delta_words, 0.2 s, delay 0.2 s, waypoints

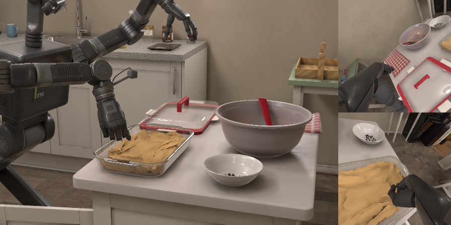R -148 501 1409, 11 95 31, 33 26 -91, 0, tips 35 64 102, 21 42 63, 6 40 64, -10 38 59, -22 37 54. L 38 255 1952, 0 100 0, -89 0 45, 96, tips 15 12 123, 21 -106 124, 4 -106 125, -13 -107 122, -28 -104 102. Base. Camera 573, 0 28 96, 100 0 0

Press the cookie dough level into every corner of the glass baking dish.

R left 6 down 8 away 10 ccw 18t499501500i500500500m500501500r500500500 L right 0 B500500500
